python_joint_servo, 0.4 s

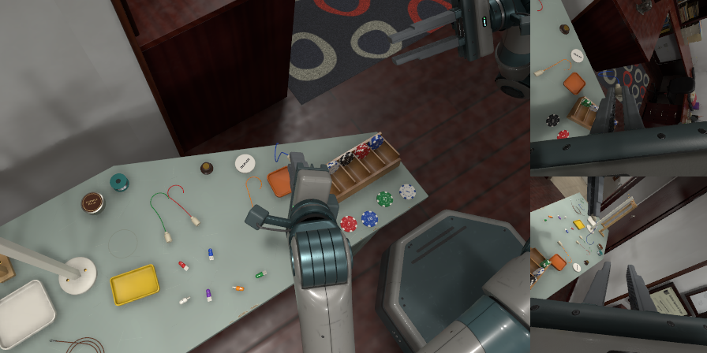R joints 51 -6 -32 120 51 -77 136, 530 219 326, 26 95 -19, 68 -4 73, 30. L joints -29 70 68 126 -79 78 77, 454 492 269, 69 -36 -62, 47 -43 77, 13. Torso joints 608. Camera 218 704 1007, 31 -19 -93, -53 -85 0
right.servo_j([0.887, -0.106, -0.562, 2.095, 0.890, -1.348, 2.365])
right.gripper.move(0.030)
left.servo_j([-0.505, 1.224, 1.180, 2.205, -1.385, 1.370, 1.349])
left.gripper.move(0.013)
torso.move(0.608)

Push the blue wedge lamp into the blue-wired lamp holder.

right.servo_j([1.050, -0.213, -0.703, 1.919, 0.903, -1.291, 2.268])
left.servo_j([-0.484, 1.358, 1.147, 2.310, -1.336, 1.092, 1.966])
left.gripper.move(0.000)
